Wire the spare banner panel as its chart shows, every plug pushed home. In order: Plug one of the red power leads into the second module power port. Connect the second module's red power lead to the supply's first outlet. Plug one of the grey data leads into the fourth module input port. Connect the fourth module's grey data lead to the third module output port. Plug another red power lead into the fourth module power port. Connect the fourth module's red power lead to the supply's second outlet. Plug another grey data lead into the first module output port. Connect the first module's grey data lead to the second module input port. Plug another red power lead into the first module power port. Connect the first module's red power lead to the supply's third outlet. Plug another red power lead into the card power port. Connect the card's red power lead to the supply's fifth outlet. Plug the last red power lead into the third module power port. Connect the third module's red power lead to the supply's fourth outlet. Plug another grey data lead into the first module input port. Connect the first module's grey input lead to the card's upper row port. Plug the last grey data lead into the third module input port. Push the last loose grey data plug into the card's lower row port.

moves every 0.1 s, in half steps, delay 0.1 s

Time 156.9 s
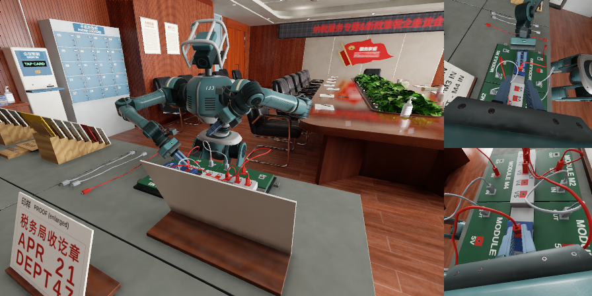C523 R460609466569570485480499402015e372558529 L489563445435569533545499589030e580547472

R501500498502500501500
R501504498501500502500
R501506498
R500510500
R500510500
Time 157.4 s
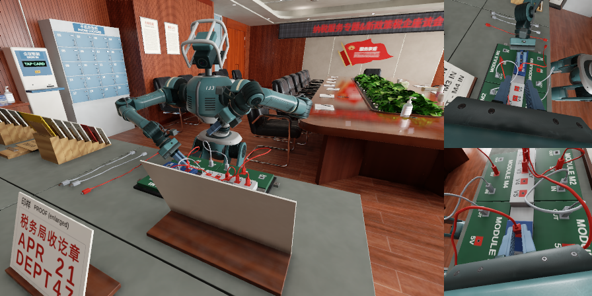C523 R460610466569571485480499402015e373558529 L489563445435569533545499589030e580547472

R500512500
R500512500
R500514500
R500518500
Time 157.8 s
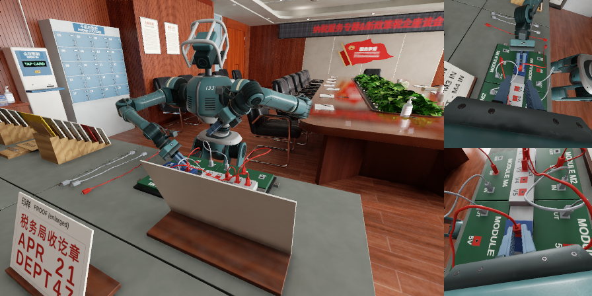C523 R460611466569571485480499402015e373559529 L489563445435569533545499589030e580547472

R500522500
R500524500
R498526499
R500530500
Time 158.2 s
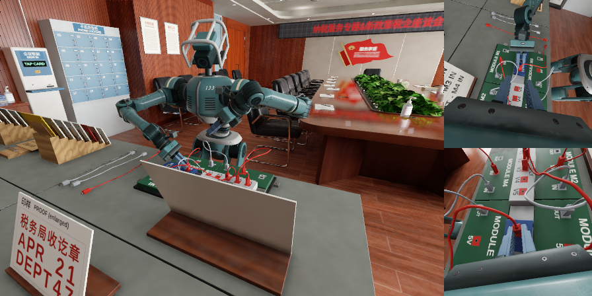C523 R460612466570570485480499402015e373560529 L489563446435569533545499589030e580547472

R500532500
R500532500
hold
hold
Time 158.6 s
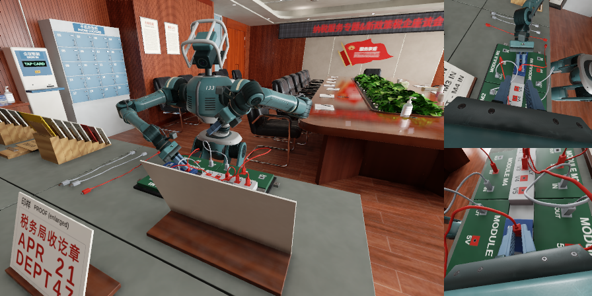C523 R460613466570570485480499402015e373561529 L489563446435569533545499589030e580547472

R500514500
R500504500503500505515
R500502500
hold
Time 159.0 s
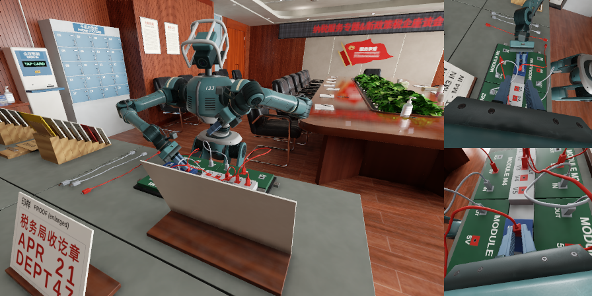C523 R460614466569571486480500402023e373560529 L489563445435569533545499589030e580547472

hold
R498496499
R491490502
R482480503
